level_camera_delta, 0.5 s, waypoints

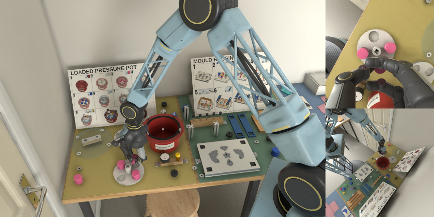R -160 909 787, -10 100 0, -60 -6 79, 29, tips 0 -26 176, 30 -20 143, 0 26 179, -30 -20 143. Camera 974, -3 64 77, 100 4 0

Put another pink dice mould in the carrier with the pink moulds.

R502523500500500500486t500507498i500500501m500490497r500500499
